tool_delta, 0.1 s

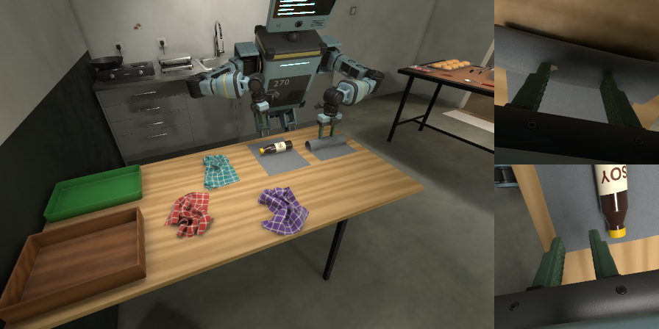R 58 535 1089, 13 99 5, 35 0 -94, 30. L 389 620 1086, -1 100 1, 94 0 35, 60. Base. Camera 681, -2 59 81, 100 4 0

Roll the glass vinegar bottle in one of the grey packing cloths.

R500500500 L487500503500500500500 B500500500
